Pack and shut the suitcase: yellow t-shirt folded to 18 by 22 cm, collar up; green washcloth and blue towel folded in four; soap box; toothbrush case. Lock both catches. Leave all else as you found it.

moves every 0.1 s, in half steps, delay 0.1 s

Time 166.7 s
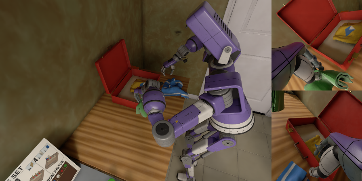C542 R558701517501600500400501495037t515521624i521572625m504573625r488573621e648630548 L503696441501600500568499427003t512468625i527452625m505448627r488452622e525655348

hold
hold
hold
hold
hold
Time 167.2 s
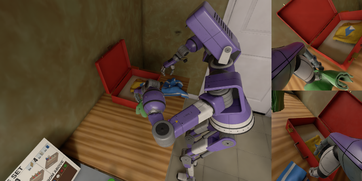C542 R558701517501600500400501495037t515521624i521572625m504573625r488573621e648630548 L503696441501600500568499427003t512468625i527452625m505448627r488452622e525655348

hold
hold
hold
hold
B502495500
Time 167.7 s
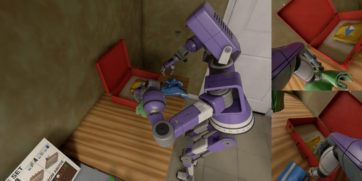C542 R558701517501600500400501495037t515521624i521572625m504573625r488573621e648630548 L503696441501600500568499427003t512468625i527452625m505448627r488452622e525655348

B506487500
B511479500
B515472500
B517468500
B518467500
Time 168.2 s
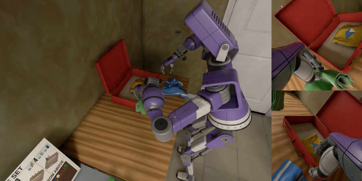C542 R557701527501600500400501495037t515521624i521572625m504573625r488573621e647630560 L502696451501600500568499427003t512468625i527452625m505448627r488452622e524655360

B517468500
B516470500
B513475500
B510482500
B505490500
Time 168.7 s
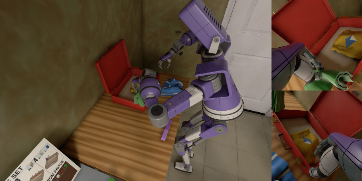C542 R555701545501600500400501495037t515521624i521572625m504573625r488573621e645630576 L499696468501600500568499427003t512468625i527452625m505448627r488452622e522655376

hold
hold
hold
hold
hold
